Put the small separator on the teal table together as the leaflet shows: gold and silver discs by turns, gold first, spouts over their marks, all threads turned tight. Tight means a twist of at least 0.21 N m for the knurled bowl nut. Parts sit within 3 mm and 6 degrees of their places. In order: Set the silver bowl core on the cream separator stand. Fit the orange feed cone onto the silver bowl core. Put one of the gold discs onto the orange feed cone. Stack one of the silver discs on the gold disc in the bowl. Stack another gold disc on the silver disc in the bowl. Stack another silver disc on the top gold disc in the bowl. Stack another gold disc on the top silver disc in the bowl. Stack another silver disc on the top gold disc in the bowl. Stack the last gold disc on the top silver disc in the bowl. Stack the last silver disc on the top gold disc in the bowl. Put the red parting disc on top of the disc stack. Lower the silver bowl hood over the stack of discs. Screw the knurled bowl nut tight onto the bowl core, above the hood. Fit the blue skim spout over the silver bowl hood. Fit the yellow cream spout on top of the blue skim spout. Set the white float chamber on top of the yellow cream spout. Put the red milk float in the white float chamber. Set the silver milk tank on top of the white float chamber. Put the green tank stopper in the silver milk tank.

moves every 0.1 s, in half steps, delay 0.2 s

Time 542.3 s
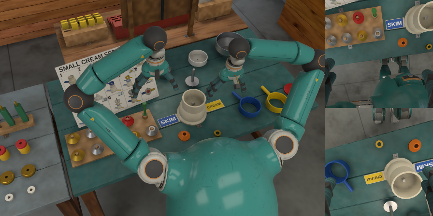C553 R565730445499600500402499482126t500425646i512574647m488574647e638689446 L494705424500600500598500520126t500575645i512426647m488426647e436684396

hold
R500494500e496512513 L501494498
R501478498502500501500e486524531 L501478498e502478492
R501460498e478522539 L501460498502500501500e503462490
R501452498e475512534 L501452496e504454493
R500454500e476502524 L501454498e504456495
R498464501e478502518 L499464502e501462496
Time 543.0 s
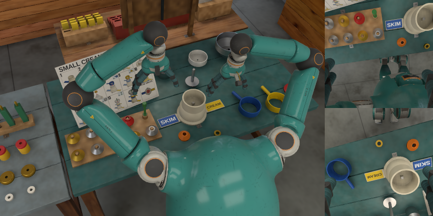C553 R566725444499600501402499482126t500425646i512574647m488574647e636693451 L494700424500600501598500520126t500575645i512426647m488426647e436679395

R499482502e482510518 L498482506498500499500e499474498
R499498504498500499500e486516512 L498498506
Re494512507
hold
hold
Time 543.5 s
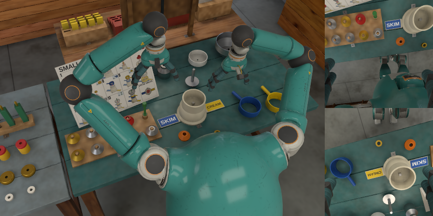C553 R565718445499600500402499483126t500425646i512574647m488574647e631695456 L494693425500600500598500520126t500575645i512426647m488426647e437671394

R501500498
R493510517t500507500i500493500m500493500e500500500 Lt500492500i500508500m500508500
R480530553t500512500i500488500m500488500e505496497 Lt500488500i500512500m500512500
R472546579t500511500i500489500m500489500e506492495 Lt500489500i500511500m500511500
R470552587500498500500t500509499i500490499m500490499e497484495 Lt500491500i500511500m500511500
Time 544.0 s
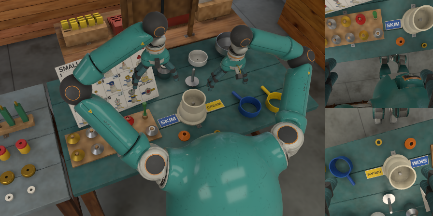C553 R565719446499600500402499482126t500427646i512572647m488572647e630695456 L494692424500600500598500520126t500573646i512428647m488428647e437671394

R469550589t500507500i500489500m500489500e487490500 Lt500493500i500504500m500504500
R469548589t500506500i500489500m500489500e474508511 Lt500494500i500504500m500504500
R469552589t500506500i500488500m500488500 Lt500499500i500501500m500501500
R467552588t500507500i500489500m500489500 Lt500497501i500508500m500508500
R467552588t500507500i500489500m500489500 Lt500499500i500503500m500503500
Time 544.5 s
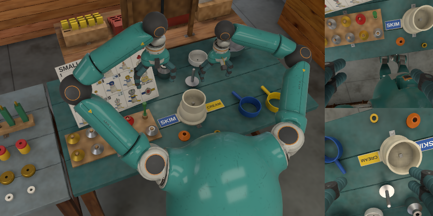C553 R556733471500600499402500482091t500443646i512551647m488551647e627694457 L494692424500600500598500520097t500557646i512442647m488442647e437671394

R468552586t500508500i500488500m500488500 Lt500497500i500503500m500503500
R468552586t500509500i500488500m500488500 Lt500487500i500509501m500509501
R469550589t500509500i500488500m500488500e440524511 Lt500500499i500501500m500501500
R467552590t500509500i500488500m500488500e431520507 Li500497499m500497499
R467550588t500510500i500488500m500488500
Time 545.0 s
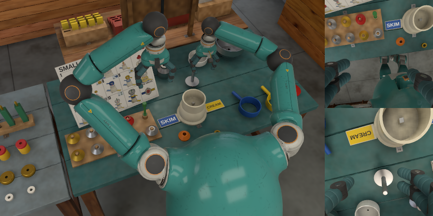C553 R548747495500600499402500482062t500455646i512534647m488534647e614703462 L494692424500600501598500520082t500550647i512451647m488451647e437671394

R472540571504498501500t500512500i500494500m500494500
R487526536t500512500i500495500m500495500
Rt500513500
R500498500t500503499i500496499m500496499
Rt500509497i500491498m500491498
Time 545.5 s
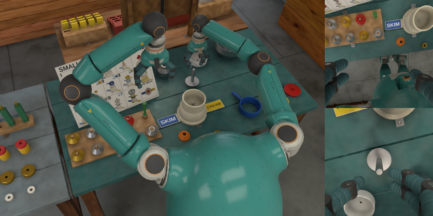C553 R542757512500600500402500481036t500469646i512522647m488522647e597709463 L494693425500600500598500520092t500555645i512446646m488446646e436670394

R498518499t500503499i500498499m500498499 Lt500497500i500502500m500502500
R502554501t500508498i500496499m500496499 Lt500491501i500506501m500506501
R504572501t500498501i500503501m500503501 Lt500496500i500503500m500503500
R502558501t500499501i500504501m500504501 Lt500496500i500504500m500504500
R500536500i500504501m500504501 Lt500489499i500510500m500510500
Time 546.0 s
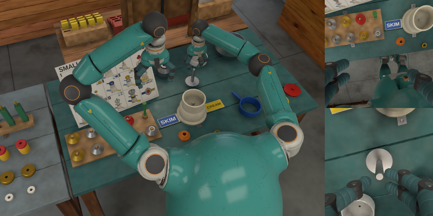C553 R542763512500600500402500481020t500480644i512516646m488516646e598712463 L494692424500600501598500520088t500552646i512447646m488447646e436670394

R501514498t500500501 Lt500502500i500501500m500501500
Lt500496500i500506500m500506500
Lt500505500i500497500m500497500
Lt500503500i500497500m500497500
Rt500505500i500495500m500495500
hold
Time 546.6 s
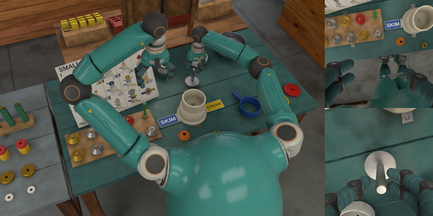C553 R543771512500600501402500481024t500479646i512520647m488520647e600716464 L494692424500600500598500520074t500546646i512455647m488455647e436670394

Rt500505500i500495500m500495500
Rt500505500i500495500m500495500
Rt500505500i500495500m500495500
Rt500505500i500495500m500495500
Rt500505500i500495500m500499500
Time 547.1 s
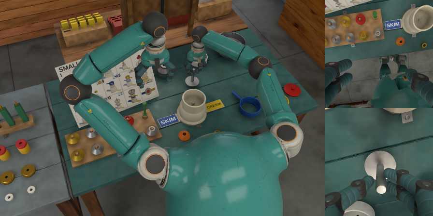C553 R543771512500600501402500481013t500485646i512514647m488514647e600716464 L494692424500600500598500520081t500549646i512452647m488452647e436670394

Rt500504499i500497499m500497499
Rt500507496i500495497m500494497
Rt500510494i500492496m500491496
R500490500
R499464498t500510496i500492497m500491497
R498438487
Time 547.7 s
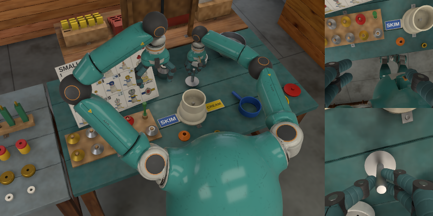C553 R543771512500600501402500481005t500489645i512511646m488511646e600716464 L494692425500600500598500520081t500549646i512452647m488452647e436670394

R498428464e520458497
R498424445e526452497
R497426439
R496426438
R496428438
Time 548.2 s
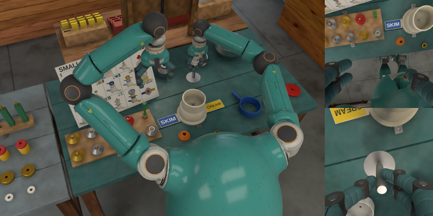C553 R542756505500600501402500481005t500489645i512511646m488511647e603708463 L494692425500600500598500520081t500549646i512452647m488452647e437671394

R494428436
R495432432
R495446425e509466490
R494470417e515456486
R495500413e518468489
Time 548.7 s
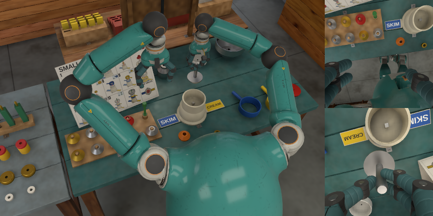C553 R540737487499600501402500481005t500489645i512511646m488511647e608698461 L494692425500600500598500520081t500549646i512452647m488452647e437671394

R496526415e516492496
R497536434
R499522468
hold
R498498499
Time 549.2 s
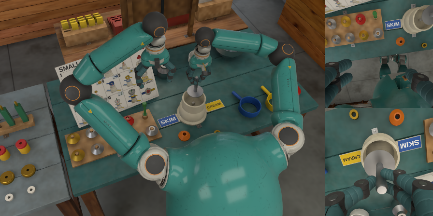C553 R539738466500600501402500481005t500489645i512511646m488511647e612693459 L494692424500600500598500520081t500549646i512452647m488452647e437671394

hold
hold
R501518502499500502500 Lt500496500i500503500m500503500
R501536502499500504500 Lt500494500i500505500m500505500
R502538501499500504500
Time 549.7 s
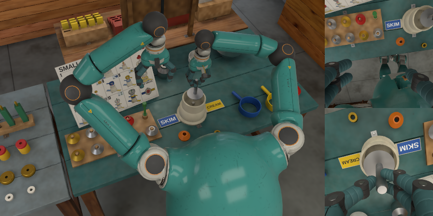C553 R539738465500600501402500481005t500489645i512511646m488511647e612693459 L494692425500600500598500520081t500549646i512452647m488452647e437671394

R502530501501500504500 Li500505500m500505500
R502524501 Li500504500m500504500
R500520500
R500510500 Lt500498500i500502500m500502500
R500504500 Lt500493500i500505500m500505500
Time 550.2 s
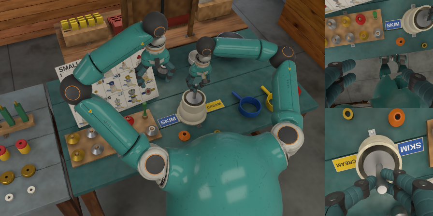C553 R539747465496600500402497481005t500489645i512511646m488511647e615699461 L494692425500600500598500520069t500544646i512458647m488458647e437671394

Lt500499500i500502500m500502500
Lt500500499i500499500m500499500
Lt500502500i500498500m500498500
R500502500
R500506500
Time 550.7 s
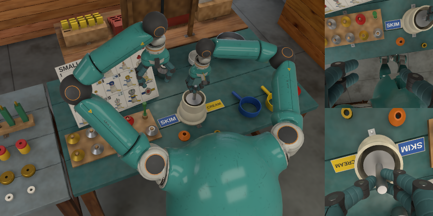C553 R539749465496600501402496481005t500489645i512511646m488511647e615699461 L494692425500600500598500520063t500541646i512461647m488461647e437671394

R500508500
R500506500500506500500
R500504500500532500500e501492496
R501504498500558500500
R501504498500570500500
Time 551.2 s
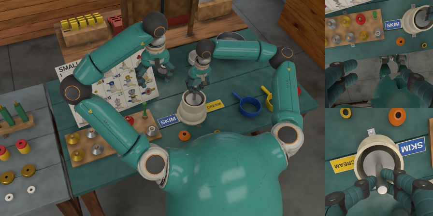C553 R539750465496600501402496483005t500489645i512510646m488511647e615700461 L494692424500600501598500520065t500542646i512460647m488460647e437671394

R501502498500574500500
R500502500500574500500e497484495
R500500500500574500500
R498498499500574500500
R498496499500574500500
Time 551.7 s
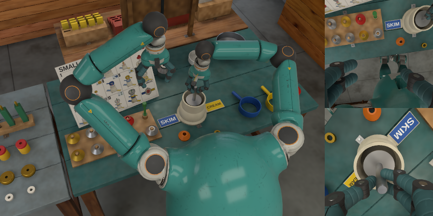C553 R539751465497600503410496544005t500489645i512511646m488511647e615697460 L494692425500600500598500520065t500542646i512460647m488460647e437671394

R498496499500574500500e493480494
R498498499500574500500i500496498m500489495
R498498499500574500500
R500498500500568500500
R500498500500542500500i500499500m500487494
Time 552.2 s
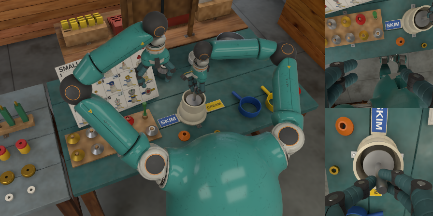C553 R539751465500600504460497592004t500489645i512507645m488513647e613692459 L494692424500600501598500520065t500542646i512460647m488460647e437671394

R500498500500516500500i500501501m500486494
hold
hold
R499502496504496499500
R498504493507492498500
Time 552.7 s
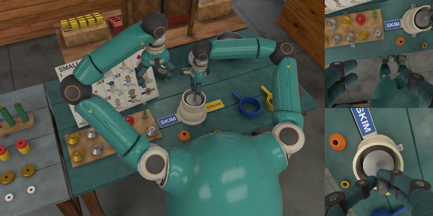C553 R539750465501600503492497600003t500490645i512506645m488514647e612691459 L494692425500600500598500520065t500542646i512460647m488460647e437671394

R498508493505492497500
R499512496503496497500
R500514500502498499500
R500512500
R500508500
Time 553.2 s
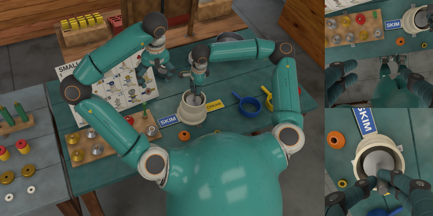C553 R538752464502600507487493599003t500490645i512506645m488514647e611691459 L494692424500600500598500520065t500542646i512460647m488460647e437671394

hold
Ri500502501
hold
Rt500507497m500489496 L504506499t500496500i500503500m500503500
Rt500502499i500501500m500496499 L525538501t500495500i500504500m500504500
R502498501t500499500m500501500 L547574504t500497500i500503500m500503500
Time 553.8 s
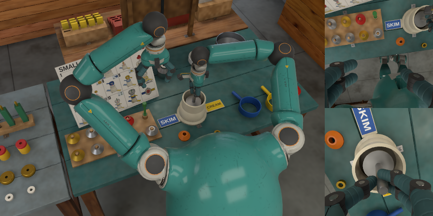C553 R538753464502600508486492599003t500490645i512506645m488514647e611692459 L494692424500600500598500520065t500542646i512460647m488460647e437671394

R502478501t500498500i500502500m500502500 L555590504t500494499i500505500m500505500
R503456503500498500500t500497500i500504500m500503499e503476490 L558590503t500500499i500501500m500501500
R514448517500488500500t500496500i500505500m500503499e516478490 L558588503t500501500
R530456532498478499500t500492500i500511501m500505500e531490493 L556588502
R547482552496470501500t500494500m500502500e547508497 L558590503i500499500m500499500e533508543
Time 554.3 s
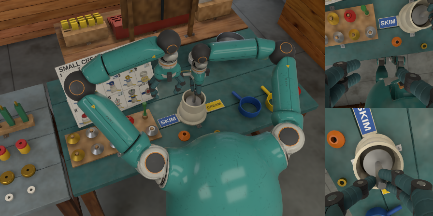C553 R538749464502600508486493599008t500487645i512508645m488516647e612690458 L506711425500600500598500520054t500536645i512464647m488464647e439673401

R557506567496466501500 L557588505e536510546
R564520571498464499500 L557588505e541516552
R563526569498464499500 L556588502e547520554
R561528568498464499500 L556588502e552524555
R561530568498464499500 L558588503498500499500e557524555
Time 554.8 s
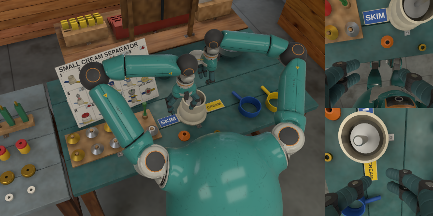C553 R552745479500600505459495591022t500480645i512519646m488520647e623692457 L522735426500600500598500520057t500538646i512464647m488464647e448676414

R561532568496464499500 L558590503
R561534568496464499500 L558590503
R559532568498462499500 L556588502
R559532568498462499500 L551582503
R561534568499464498500 L533550502
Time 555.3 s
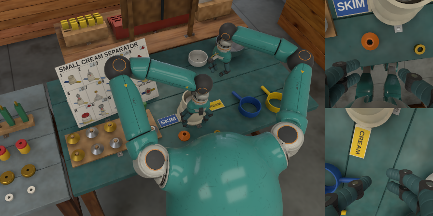C553 R567753495499600502434498575022t500480645i512519646m488520647e632700457 L536758427499600499598501520058t500538646i512463647m488463647e465684429

R556532563499466498500 L510516501
R533518537501478498500 L500500500
R511506514 L498500499501502498500
hold
hold
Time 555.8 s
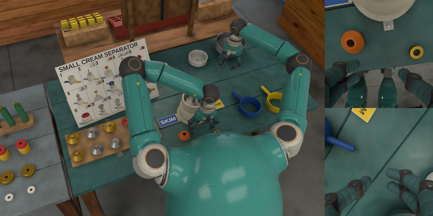C553 R583762513500600499413500549022t500480645i512519646m488520647e633707459 L545772428499600500598501520058t500538646i512463647m488463647e474691435

hold
hold
B501499504
B503496517
R500500500 B506492534
B508488548
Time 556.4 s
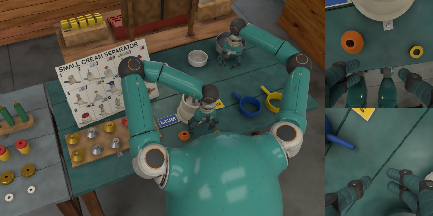C553 R583762513500600500412500548022t500480645i512519646m488520647e633707459 L544772428500600500598500519058t500538646i512463647m488463647e474691435

B510486558
B512485564
B512485564
B510487557
B508489547
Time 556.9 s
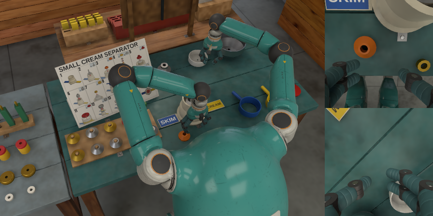C553 R557762522500600500405500531022t500480645i512519646m488520647e617707478 L536772431500600500593500537058t500538646i512463647m488463647e465691424

B505493531
B503497514
hold
hold
hold
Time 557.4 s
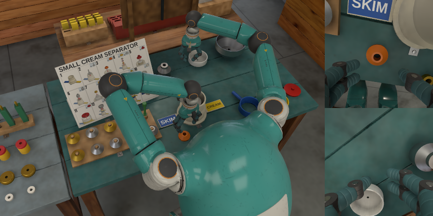C553 R536762526500600500401500517022t500480645i512519646m488520647e601707491 L528772432500600500586500551058t500538646i512463647m488463647e459691415

hold
hold
Rt500497500i500503500m500502499 L498528499
L496552499500498500500
Rm500502500 L496540499
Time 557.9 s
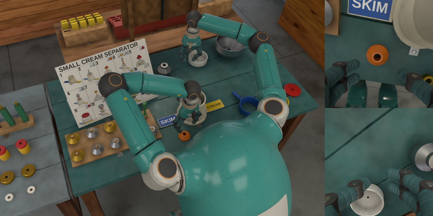C553 R536762526500600500401500517022t500480645i512519646m488520647e602707491 L528772432500600500586500550058t500538646i512463647m488463647e459691416

hold
hold
hold
Rt500495500i500504500m500505500 L500538500
Rt500494500i500506500m500506500 L500572503499500502500
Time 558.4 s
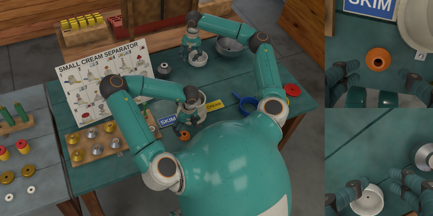C553 R536762526500600500401500517027t500477645i512522646m488522647e602707491 L527779432500600500586500551058t500538646i512463647m488463647e459695417

Ri500505500 L500568503
L502540501
L501520498e506504505
L498508499e506500502
hold
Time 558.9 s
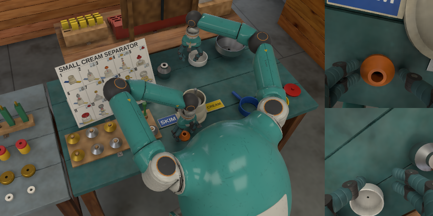C553 R536762526500600500401500517039t500472645i512527646m488527647e602707491 L527792433499600499586501551057t500538645i512463646m488463647e461704421

hold
Lt500496500i500504500m500504500
Lt500495500i500505500m500505500
hold
Lm500505500
Lt500495500i500505500m500505500
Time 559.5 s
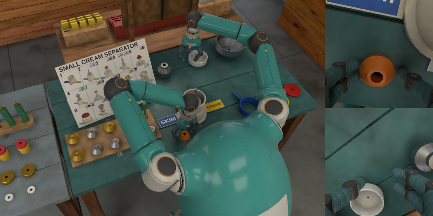C553 R536762526500600500401500517039t500471645i512527646m488528647e602707491 L527792433499600500586501551056t500537645i512464646m488464646e461703421

hold
Lt500499500i500505500m500505500
Lt500498500i500501500m500501500
Lt500495500i500503500m500503500
Lt500491498i500505499m500506499
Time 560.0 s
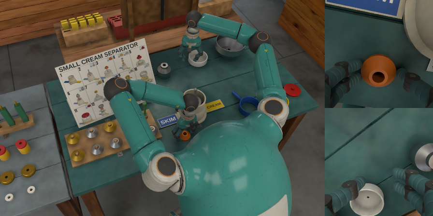C553 R536762526500600500401500517039t500471645i512527646m488528647e602707491 L527792433499600500586501551051t500536646i512467646m488468646e461703421

Li500506499
L498500499t500492498i500506499m500506499
L498488499t500493499
L500458500
L502428501
L503412507
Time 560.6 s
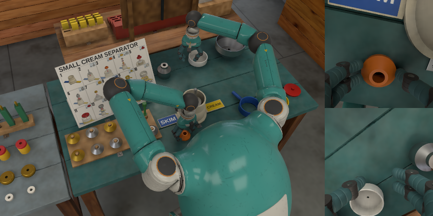C553 R536762526500600500401500517039t500471645i512527646m488528647e602707491 L527790433499600499586501551046t500532645i512469646m488469646e461702421

L505406516e501444478
L509408529
L513412539
L516418549
L520418554502500501500
